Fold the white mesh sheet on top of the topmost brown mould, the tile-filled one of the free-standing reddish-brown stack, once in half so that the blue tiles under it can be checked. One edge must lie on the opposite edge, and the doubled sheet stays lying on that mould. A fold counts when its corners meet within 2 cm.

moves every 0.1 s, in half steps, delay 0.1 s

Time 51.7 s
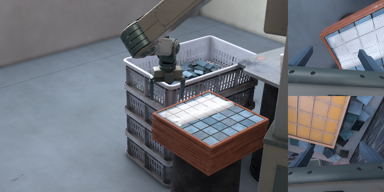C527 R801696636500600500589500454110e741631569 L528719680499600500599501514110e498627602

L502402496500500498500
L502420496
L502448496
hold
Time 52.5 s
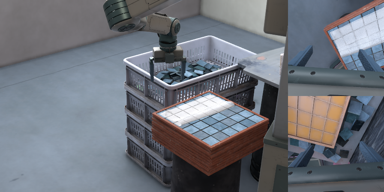C527 R801696636500600500589500454110e741631569 L528703680500600500599500514110e488612606

hold
hold
hold
hold
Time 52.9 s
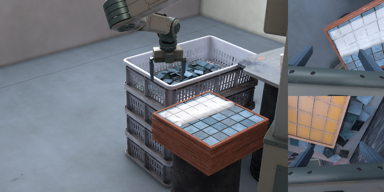C527 R801696636500600500589500454110e741631569 L528703680500600500599500514110e488612606

hold
hold
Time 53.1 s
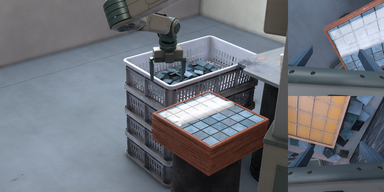C527 R801696636500600500589500454110e741631569 L528703680500600500599500514110e488612606

hold
hold
hold
hold
L500496498
done
